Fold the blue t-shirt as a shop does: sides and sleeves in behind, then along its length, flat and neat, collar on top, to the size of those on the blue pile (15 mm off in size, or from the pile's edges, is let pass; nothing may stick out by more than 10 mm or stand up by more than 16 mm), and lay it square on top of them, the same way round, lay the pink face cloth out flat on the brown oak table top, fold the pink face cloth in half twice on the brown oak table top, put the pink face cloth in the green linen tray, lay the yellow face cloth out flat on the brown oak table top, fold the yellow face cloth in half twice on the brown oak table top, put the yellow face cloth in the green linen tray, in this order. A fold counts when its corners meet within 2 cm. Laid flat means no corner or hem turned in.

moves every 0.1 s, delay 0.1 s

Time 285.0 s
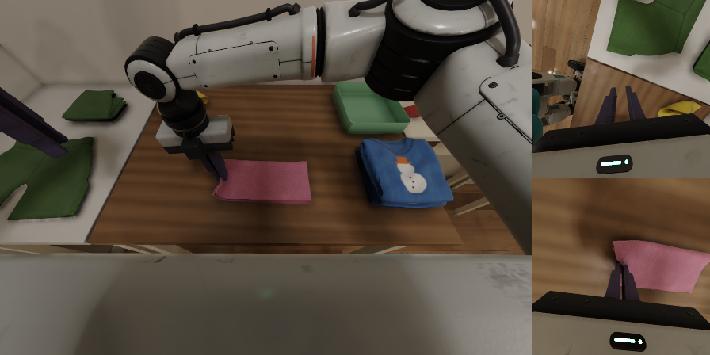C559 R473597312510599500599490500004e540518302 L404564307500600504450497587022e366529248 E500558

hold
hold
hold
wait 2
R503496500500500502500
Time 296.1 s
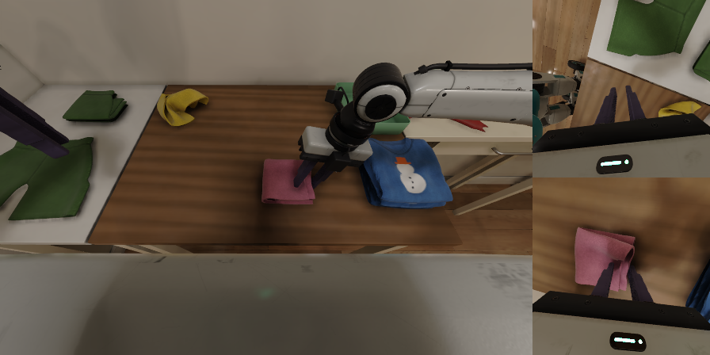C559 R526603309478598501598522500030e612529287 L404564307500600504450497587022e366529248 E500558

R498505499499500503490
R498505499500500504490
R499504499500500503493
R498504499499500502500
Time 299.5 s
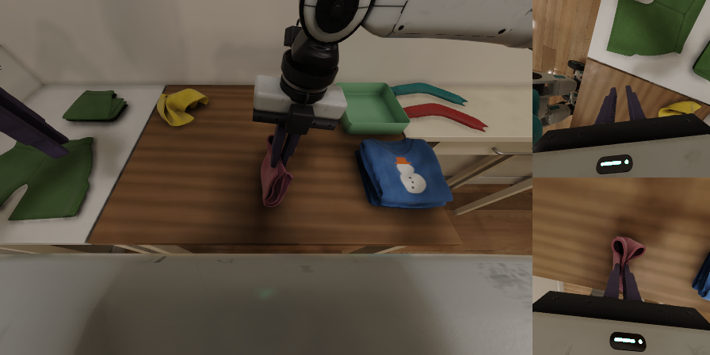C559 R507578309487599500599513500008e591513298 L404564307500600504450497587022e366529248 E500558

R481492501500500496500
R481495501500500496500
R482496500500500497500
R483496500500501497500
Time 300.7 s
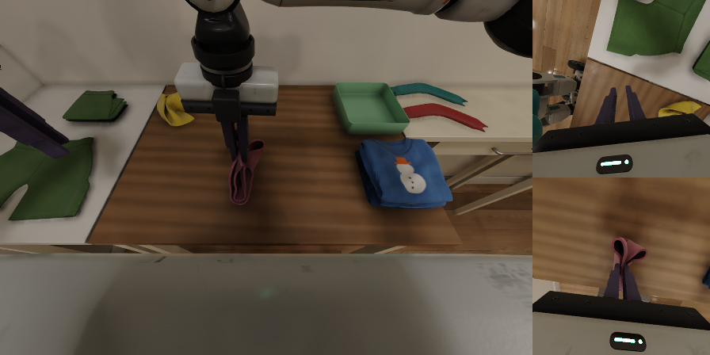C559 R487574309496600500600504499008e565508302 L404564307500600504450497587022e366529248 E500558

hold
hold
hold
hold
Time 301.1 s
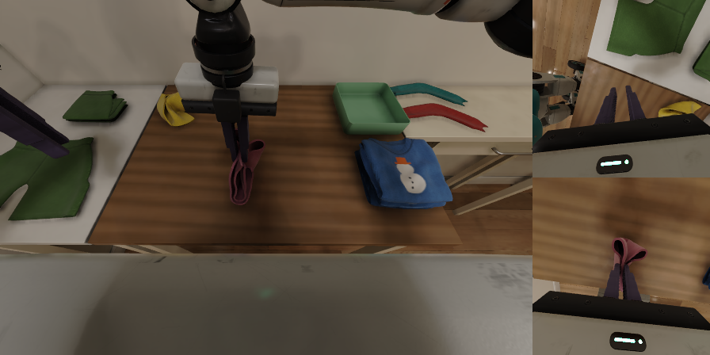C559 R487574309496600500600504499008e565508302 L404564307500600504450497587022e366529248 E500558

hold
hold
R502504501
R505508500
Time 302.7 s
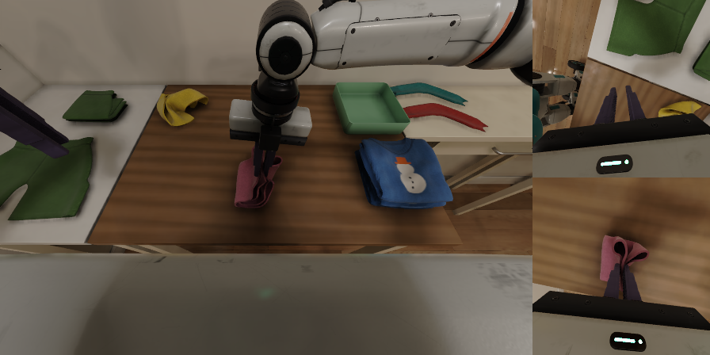C559 R498589309486599500599514499008e581517302 L404564307500600504450497587022e366529248 E500558

R513510500500500506500
R512509500500500506500
R512508500500500506500
R513507500500500506500
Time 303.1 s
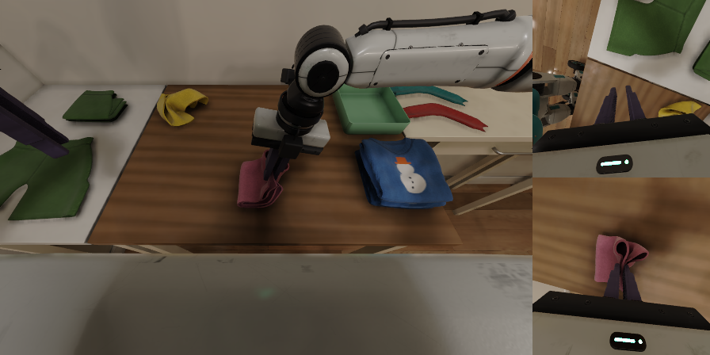C559 R504593309477597500597523499008e592522299 L404564307500600504450497587022e366529248 E500558

R513507500500500506500
R512507500500500506500
R512506500500500505500
R512505500500500505500
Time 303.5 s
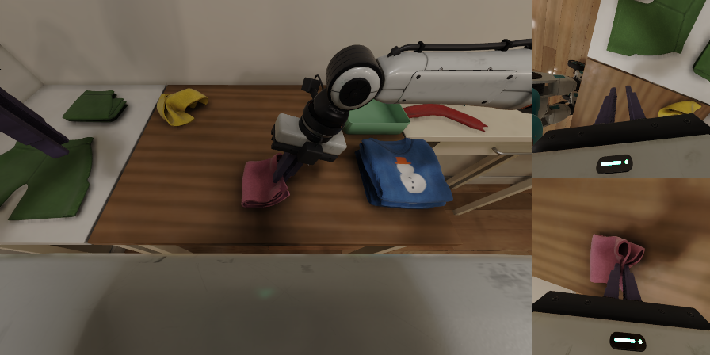C559 R510597309468595500595532499008e605527292 L404564307500600504450497587022e366529248 E500558

R511504500500500505500
R510503500500500504500
R506502500
hold
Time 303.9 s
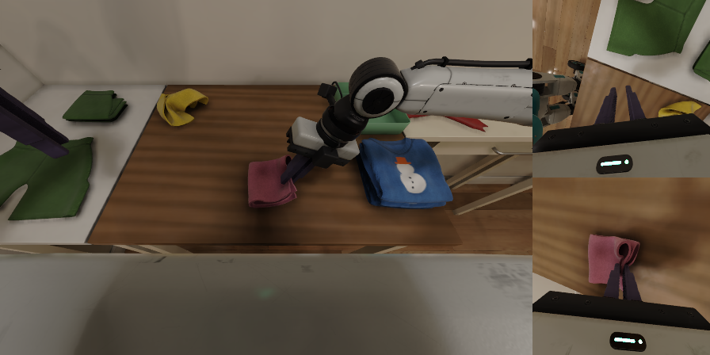C559 R514598309463593500593537499008e611530288 L404564307500600504450497587022e366529248 E500558

hold
hold
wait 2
R500499500500500502510
R501499500500500504514
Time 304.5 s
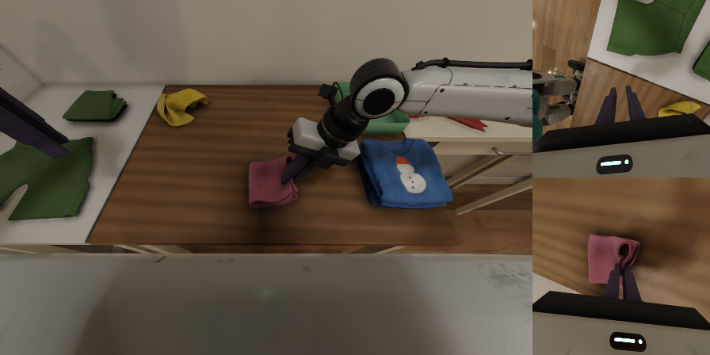C559 R514598309463593500593537499008e612530287 L404564307500600504450497587022e366529248 E500558

R502499500500500505500
R501499500500500505500
R501499500
R501500500500500501500
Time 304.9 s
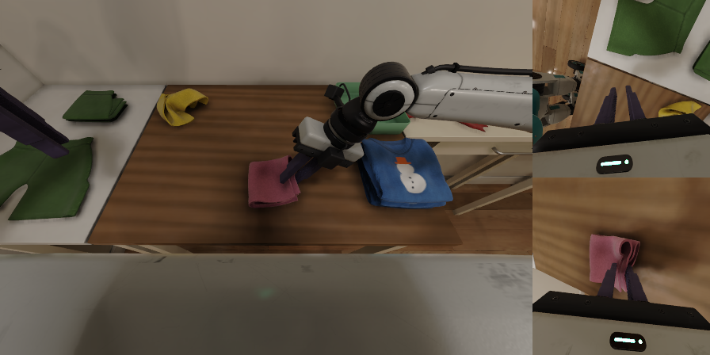C559 R515598309457590500590543499022e615532284 L404564307500600504450497587022e366529248 E500558

R501499500
R502499500
R504498500
R506496500500500499500
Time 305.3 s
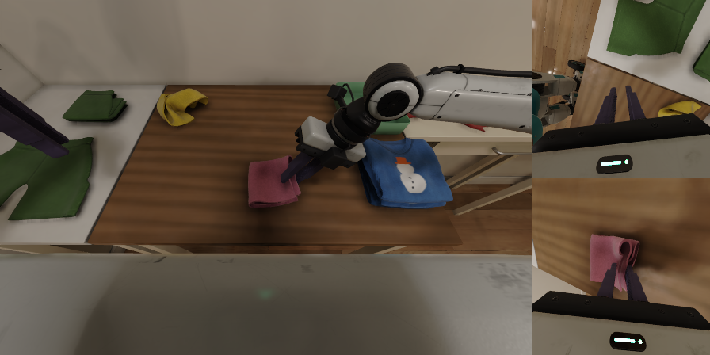C559 R515597309456590500590544499022e616532284 L404564307500600504450497587022e366529248 E500558

R507496500
R507496500500500499500e502495497
R507496500500500499500e502493497
R508496499500500498500
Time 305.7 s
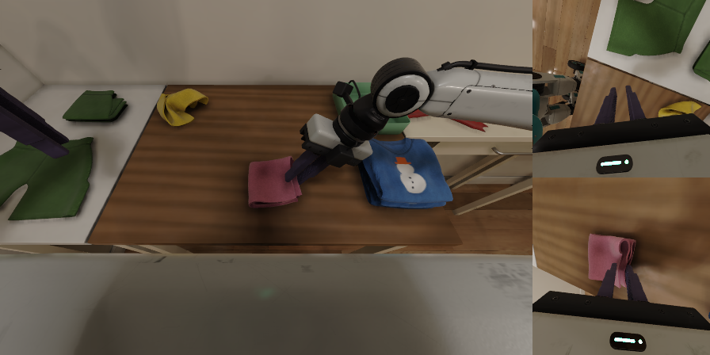C559 R518596309458591500591542499022e617531282 L404564307500600504450497587022e366529248 E500558

R508496499
R507495500500500499500
R505492501500500496500
R504488501500500494500
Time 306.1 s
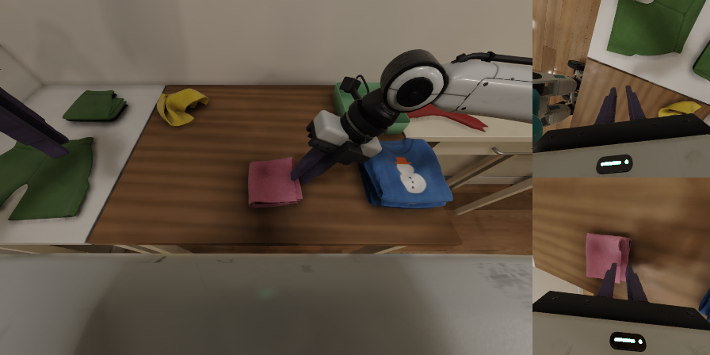C559 R522593309460592500592540499022e618528281 L404564307500600504450497587022e366529248 E500558

R504486500500500493500
R504486500500500493500
R503486500500500493500
R503487500499500494500
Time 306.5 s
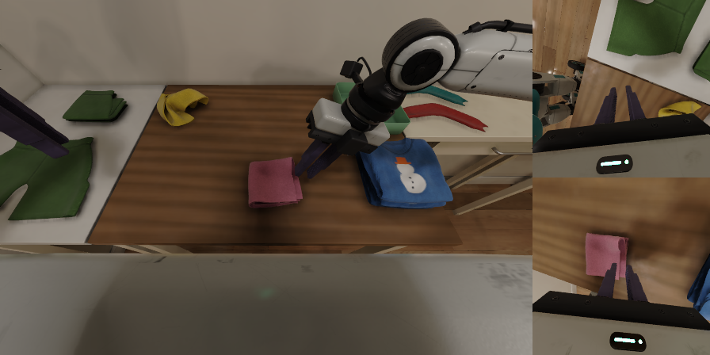C559 R524587309470595500595530499022e614522284 L404564307500600504450497587022e366529248 E500558

R502492500499500496500
hold
hold
hold
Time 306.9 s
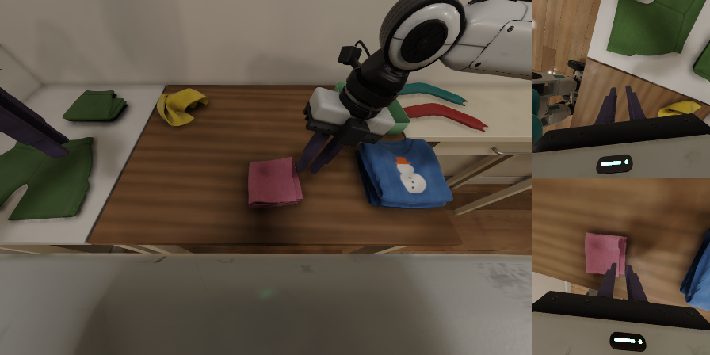C559 R524584309474597500597526499022e613521285 L404564307500600504450497587022e366529248 E500558

R497503496501499499500
R494505493501498497500
R492506491500497496500
R492507492500498496500
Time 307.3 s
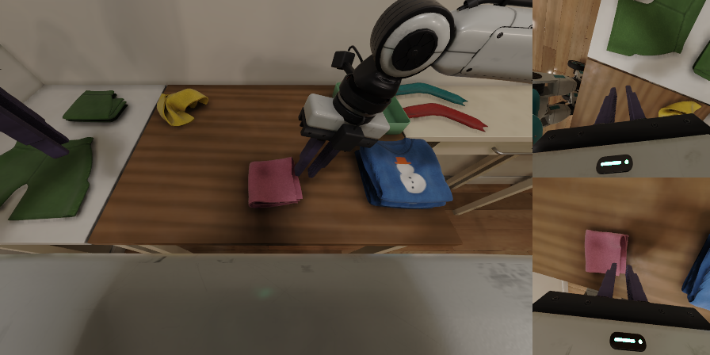C559 R522586307477597500597523501022e611520287 L404564307500600504450497587022e366529248 E500558

R493509492500498495500
R493510492500497495497
R494511494500497496500
R496512495500497496500
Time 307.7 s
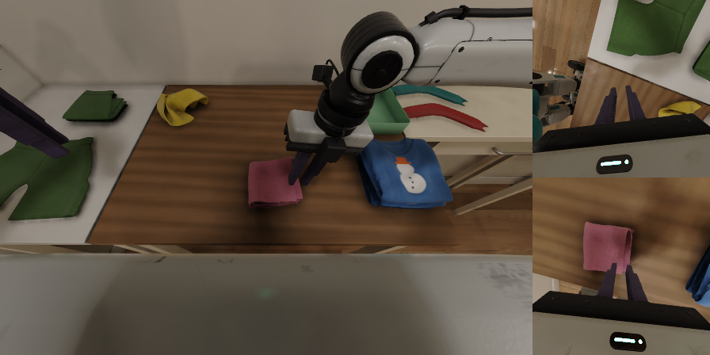C559 R519590303484599499599516505022e605520292 L404564307500600504450497587022e366529248 E500558

R497513495500498497500
R497513496
R498513498e497502502
R499513499
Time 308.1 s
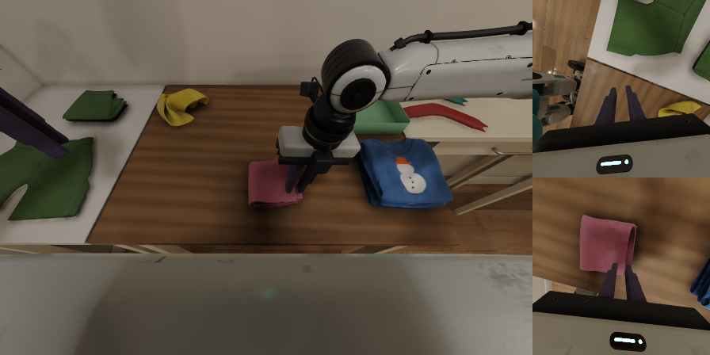C559 R518596301488599499599512507019e601521295 L404564307500600504450497587022e366529248 E500558

R500512500
R500510499
R501506500
hold
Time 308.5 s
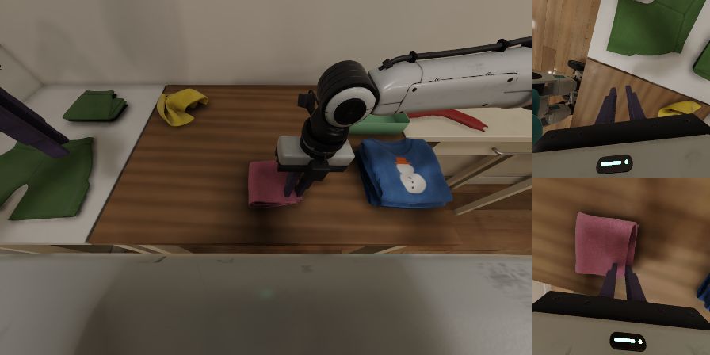C559 R518601301488599499599512507019e600523295 L404564307500600504450497587022e366529248 E500558

R500501500
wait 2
R500501500
hold
R500502500
R500502500500500500495
hold
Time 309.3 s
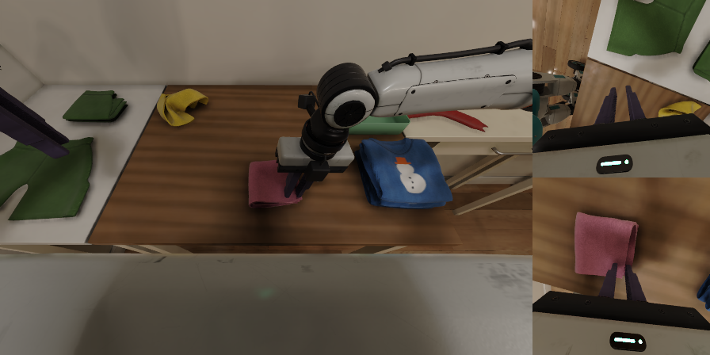C559 R518601301488599499599512507019e600524295 L404564307500600504450497587022e366529248 E500558

R499501500500500500490
R498501500500500500490
R498501500500500500497
R498501500
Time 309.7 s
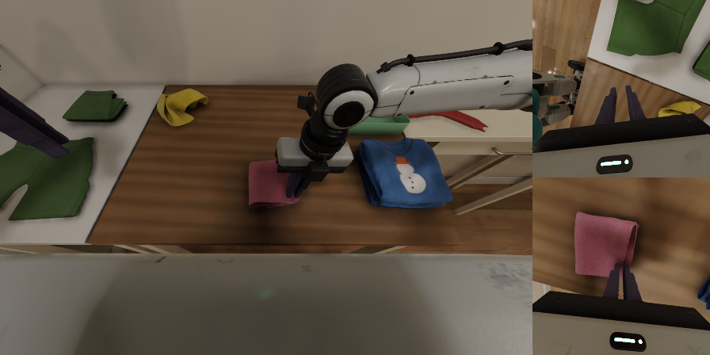C559 R518601301488599499599512507009e600524295 L404564307500600504450497587022e366529248 E500558

R498501500
R498502500
R498502500
R498501500
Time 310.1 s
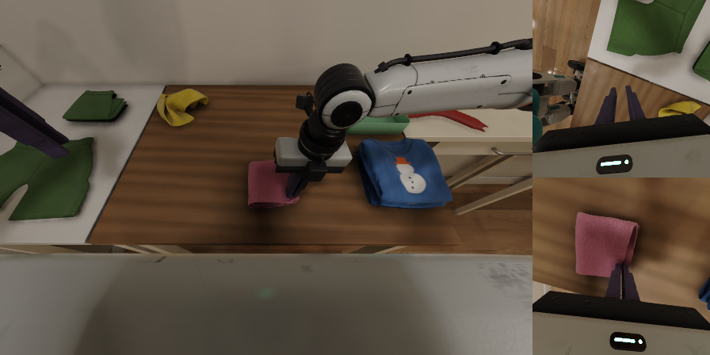C559 R517601301488599499599512507004e599524296 L404564307500600504450497587022e366529248 E500558

R497501500
hold
hold
hold
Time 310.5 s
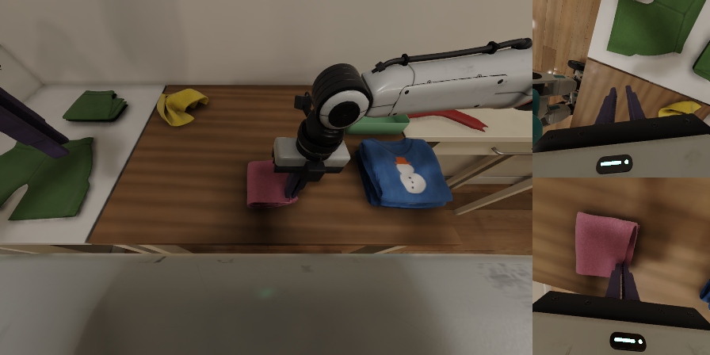C559 R516601301488599499599512507004e599524296 L404564307500600504450497587022e366529248 E500558

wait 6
R500499500500500501500
R500496501500500503500
R500495501500500504500
R500495501500500504500
R500496500499500506500
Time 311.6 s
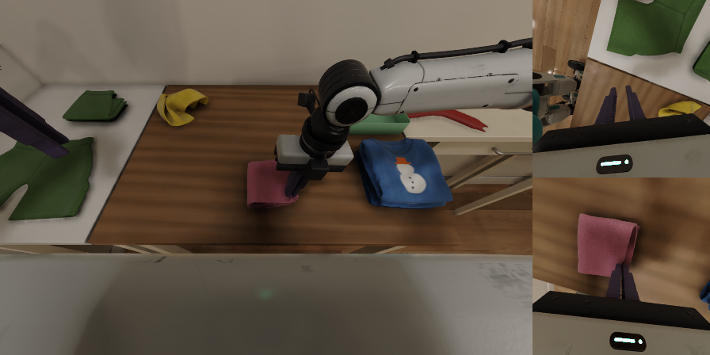C559 R516599301484599499598516507003e602524294 L404564307500600504450497587022e366529248 E500558

R502498501499500508500
R503500501500500509500
R502500500499500509500
R502499500499500509500
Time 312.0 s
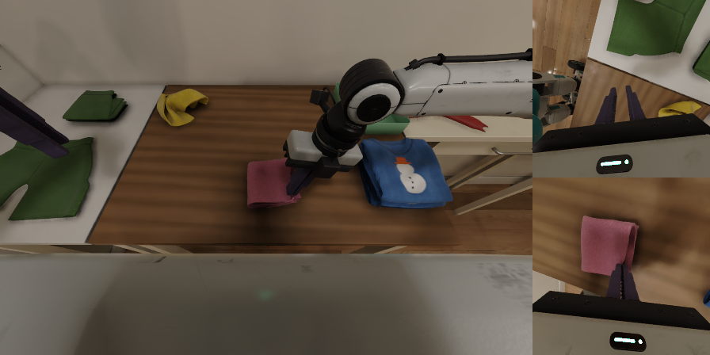C559 R517598302474596498596527507003e608527290 L404564307500600504450497587022e366529248 E500558

R502499501500500508500
R501500501500500505500
hold
R500500500
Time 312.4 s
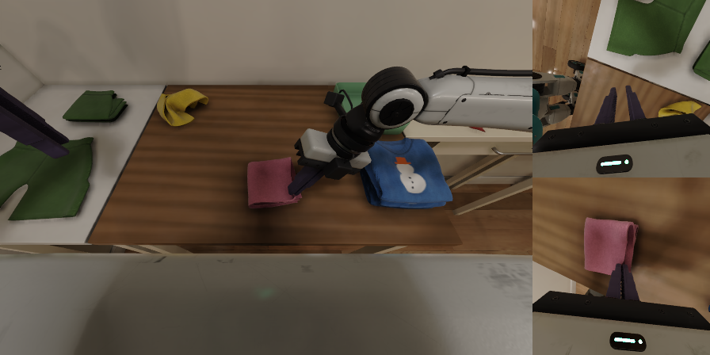C559 R518598302463593497593537507003e615530284 L404564307500600504450497587022e366529248 E500558

hold
hold
hold
R502500500500500501500
R503500500500500502500
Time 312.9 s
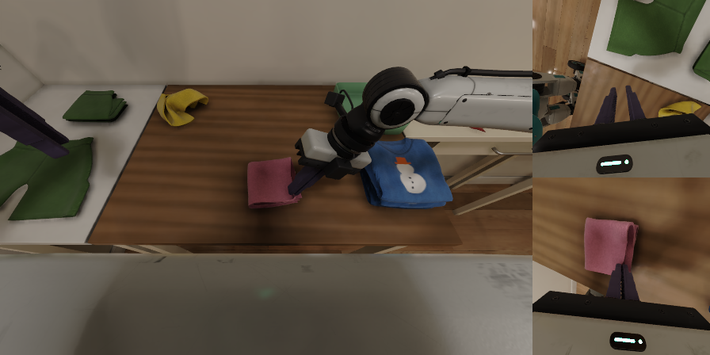C559 R518598302463593497592537507003e615530284 L404564307500600504450497587022e366529248 E500558

R503500500500500502500
R503500501499500502500
R504500501499500502500
R504500501500500502500
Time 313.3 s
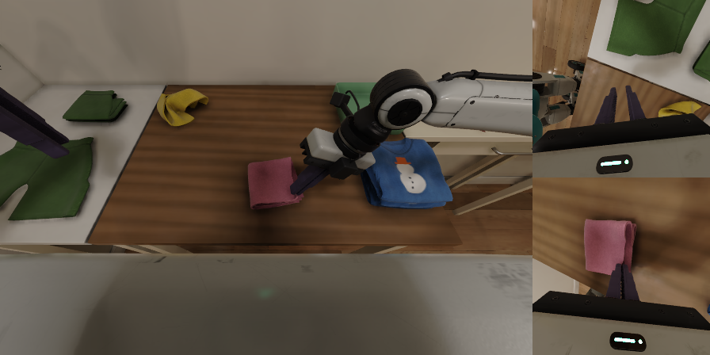C559 R519598302460591496591540506003e618531282 L404564307500600504450497587022e366529248 E500558

R503500500500500503500
R503500500
R502500500500500501500
hold
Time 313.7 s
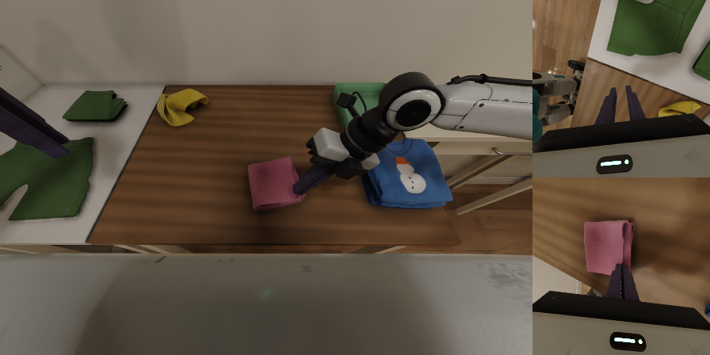C559 R521598302457590497590543506003e620532279 L404564307500600504450497587022e366529248 E500558

hold
R499498500500499500500
R498495500500498501500
R498493501500498501500
R498493501500498501500
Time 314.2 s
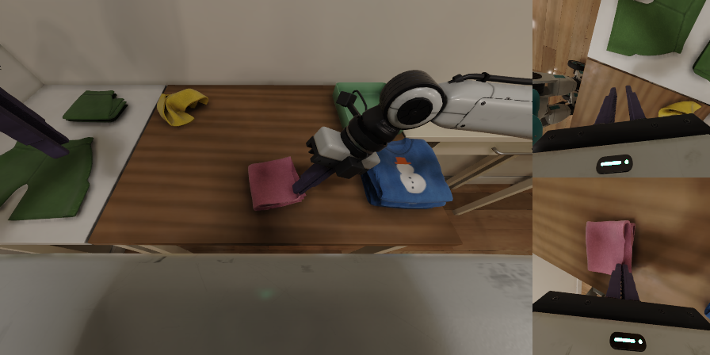C559 R520597302456590496589544508003e620532279 L404564307500600504450497587022e366529248 E500558

R497493500500497501500
R497493501500497501500
R497491501500497501500
R497490501499497501500
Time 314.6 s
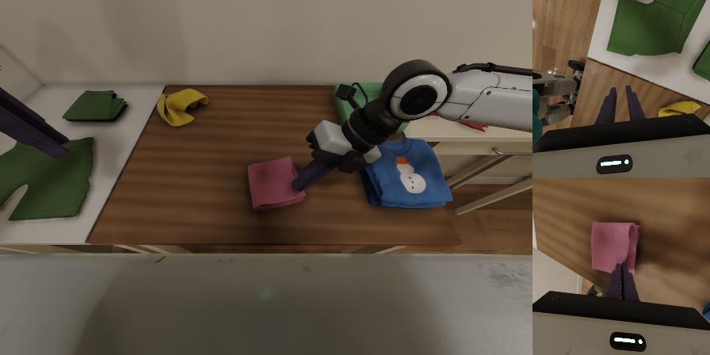C559 R519594302455589494588545511003e620531280 L404564307500600504450497587022e366529248 E500558

R498490501499497501500
R498491502500497501500
R499495502500497501500
R502500502500498501500
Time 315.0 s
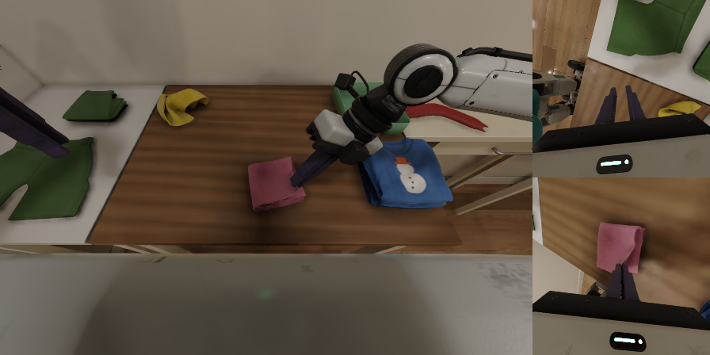C559 R518589303454588491587547515003e619530281 L404564307500600504450497587022e366529248 E500558

R505504502500497501500
R507507503500497501500
R506508503500497501500e503502498
R505508502500497501500e502501498
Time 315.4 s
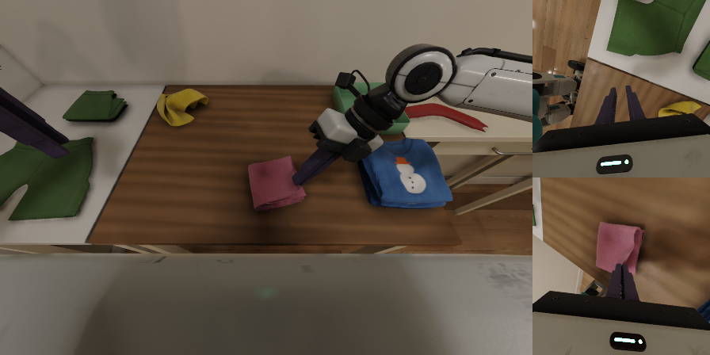C559 R520591304453588489586548519003e620531280 L404564307500600504450497587022e366529248 E500558

R504507501500498501500
R504507501499498501500
R503507501500498500500
R502507501500498500500
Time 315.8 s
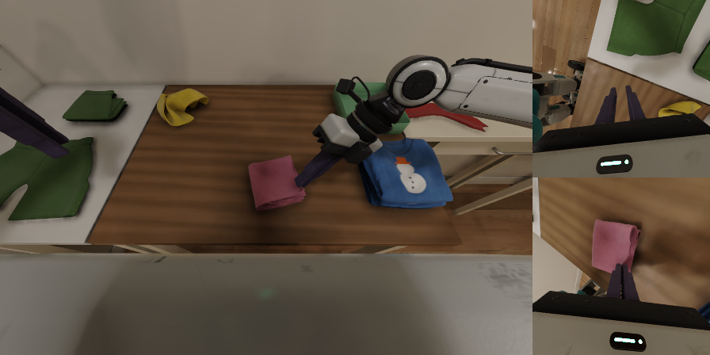C559 R522594305452587487584550522003e621533279 L404564307500600504450497587022e366529248 E500558

R502507500
R502507500
hold
hold
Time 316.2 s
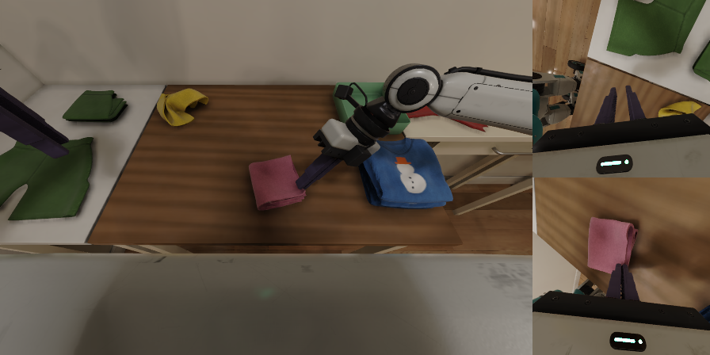C559 R523597305452587486584550523003e621534278 L404564307500600504450497587022e366529248 E500558

hold
R500501500
R500503499500500500505
R500502499
R500500500500500500511
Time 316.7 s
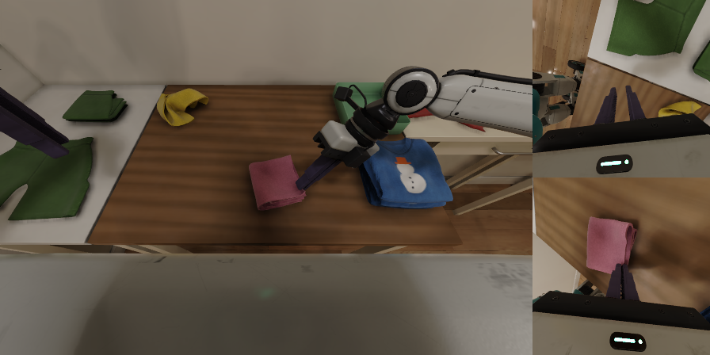C559 R523598305452587486584550523003e621534278 L404564307500600504450497587022e366529248 E500558

R500499500
R500499500
R500499500
hold
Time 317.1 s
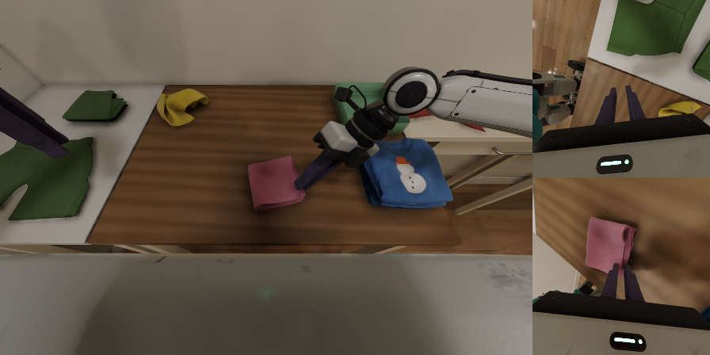C559 R523598305452587486584550523014e621534278 L404564307500600504450497587022e366529248 E500558

hold
hold
R502498501501500499500
R505497502501500498500
R506496502501500497500
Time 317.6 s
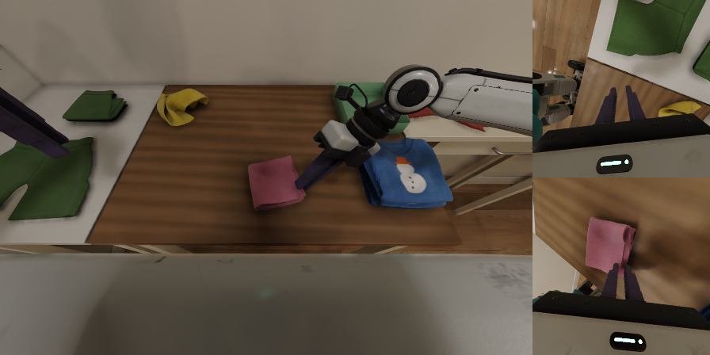C559 R523597305453587487584549524014e621534278 L404564307500600504450497587022e366529248 E500558

R506496502501500497500
R506496501501500497500
R505496501501499497503
R504491501502496495500
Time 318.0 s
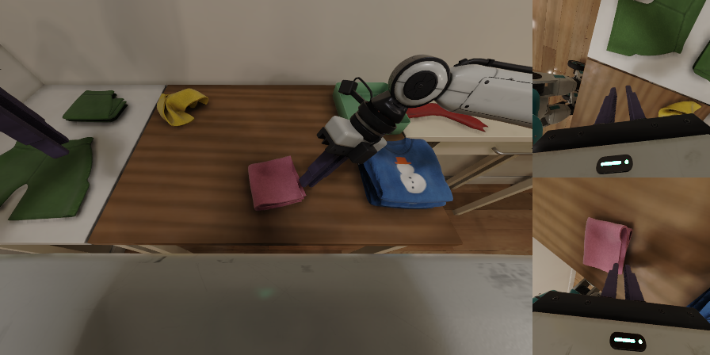C559 R526595306458590488586544525014e621532278 L404564307500600504450497587022e366529248 E500558

R504486501504492493505
R504484501506490493500
R503484500506490493503
R503484501506490493500
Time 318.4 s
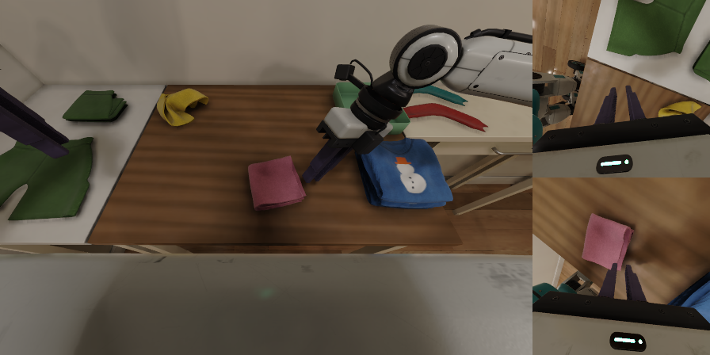C559 R528589306467594490586534537022e619528281 L404564307500600504450497587022e366529248 E500558

R502485501505491494500
R501491500503494496500
hold
hold
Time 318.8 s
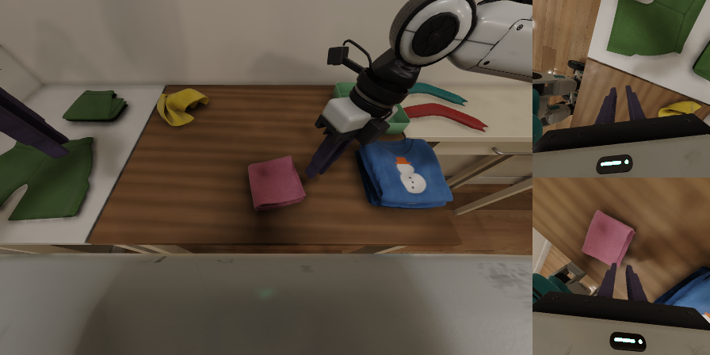C559 R529584306476597493584525549022e615523284 L404564307500600504450497587022e366529248 E500558

R497500499501496499500e498495502
R494501497502491498503
R492501495503489498500
R493501495504489498505
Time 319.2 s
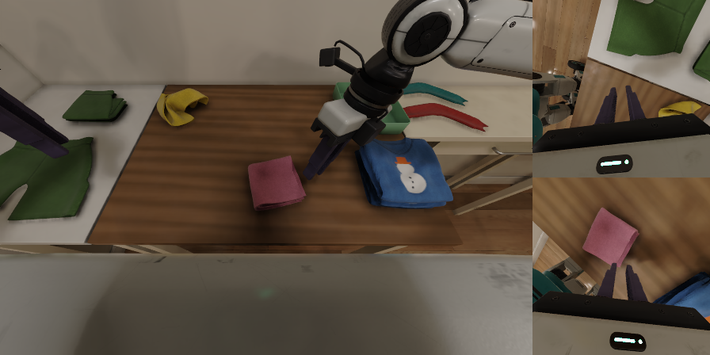C559 R527584306478597493580522557022e613522285 L404564307500600504450497587022e366529248 E500558

R493500495504488498500
R492500496504487498500
R491501496504486498500
R492502495504486497505
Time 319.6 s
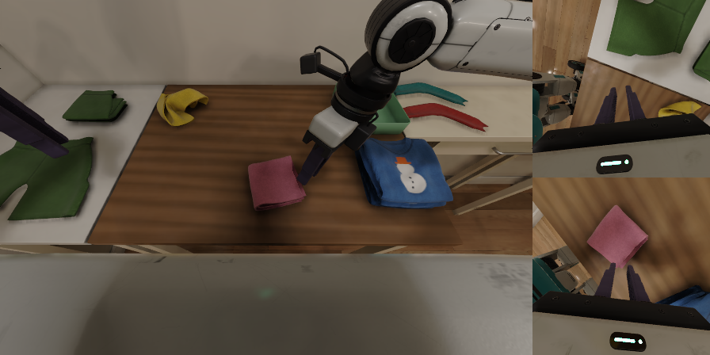C559 R523585303483598496566515574027e608521289 L404564307500600504450497587022e366529248 E500558

R492502495505486497500
R492502496505486497500
R492502496504486497500
R492503496504485498505
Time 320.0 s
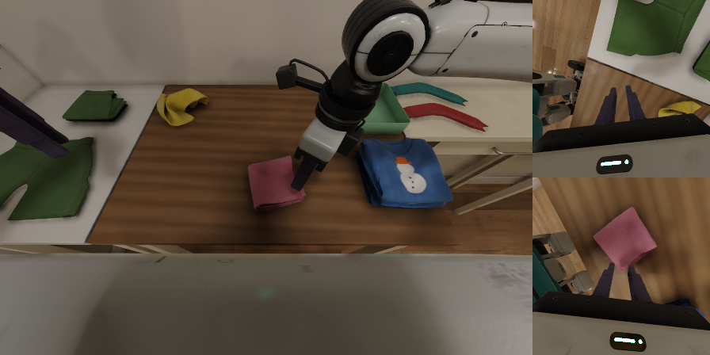C559 R520585302488599499551507586032e604520292 L404564307500600504450497587022e366529248 E500558

R493503496505484498500
R493503497505484497500e488494506
R493503497505485497500
R493503497505485497505
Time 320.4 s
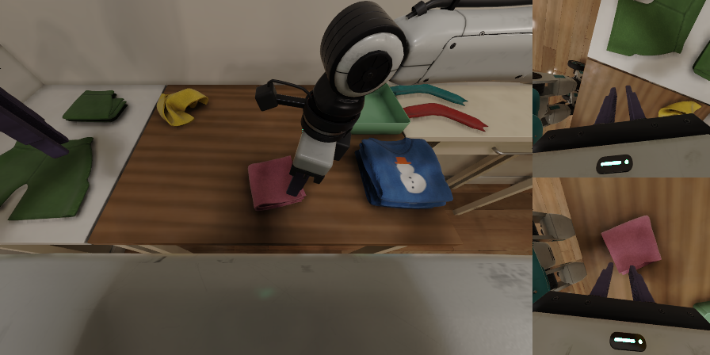C559 R517587300492600504529499596037e598519295 L404564307500600504450497587022e366529248 E500558

R494504497505484497500
R494505498505484497500
R494506498505485497500
R494507498505485497505
